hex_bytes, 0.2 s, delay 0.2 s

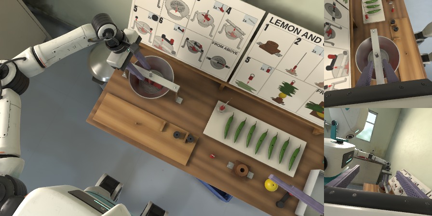R 204 650 -66, -81 7 59, 57 -16 81, 128. L -63 1004 364, 39 90 -20, -45 0 -89, 35. Base. Camera 1915, 0 97 22, 100 0 0

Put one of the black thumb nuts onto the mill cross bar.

8008008008008008000008218067A1800800800ABB800800800
